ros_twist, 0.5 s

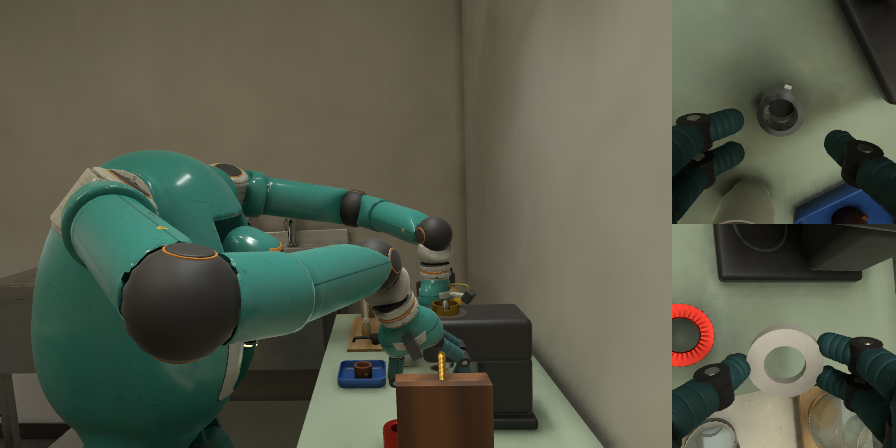R 459 -145 123, 38 35 -86, 92 -4 39, 39, tips 0 -29 145, 12 28 147, -12 27 147. L 482 134 74, 0 0 -100, -59 -81 0, 49, tips 0 34 145, 12 -32 146, -12 -33 147. Base. Camera 394 -868 460, -10 99 -12, 99 10 -6

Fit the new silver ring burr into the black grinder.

right_twist: {linear: {x: 0.000, y: 0.000, z: 0.000}, angular: {x: 0.00, y: 0.00, z: 0.00}}
right_gripper: {position: 0.024}
right_thumb: {thumb_x: 0.000, thumb_y: 0.000, thumb_z: 0.000}
right_index: {index_x: 0.000, index_y: 0.000, index_z: 0.000}
right_middle: {middle_x: 0.000, middle_y: 0.000, middle_z: 0.000}
left_twist: {linear: {x: 0.002, y: 0.005, z: -0.085}, angular: {x: 0.00, y: 0.00, z: 0.02}}
left_gripper: {position: 0.050}
left_thumb: {thumb_x: 0.000, thumb_y: 0.000, thumb_z: 0.000}
left_index: {index_x: 0.000, index_y: 0.000, index_z: 0.000}
left_middle: {middle_x: 0.000, middle_y: 0.000, middle_z: 0.000}
cmd_vel: {linear: {x: 0.000, y: 0.000}, angular: {z: 0.000}}
